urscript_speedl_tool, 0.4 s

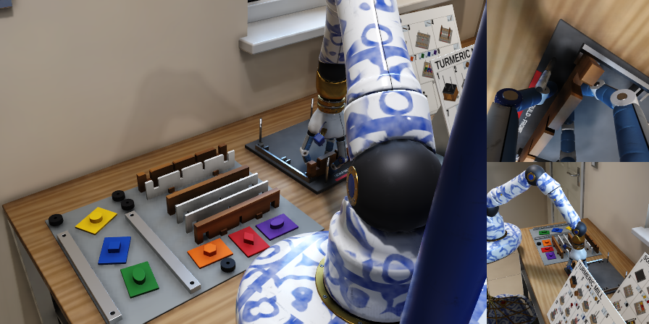R 196 632 977, 0 100 -1, -62 1 78, 32, tips 0 -24 147, 21 12 147, -21 12 146. Base. Camera 662, 0 54 84, 100 -1 0

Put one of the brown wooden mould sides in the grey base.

speedl(in_tool([0.000, 0.000, 0.000, 0.00, 0.00, 0.00]), a=5)
rq_move(252)
set_thumb([0.000, 0.022, 0.000])
set_index([-0.017, -0.010, -0.002])
set_middle([0.025, -0.015, 0.000])
set_base([0.000, 0.000, 0.000])
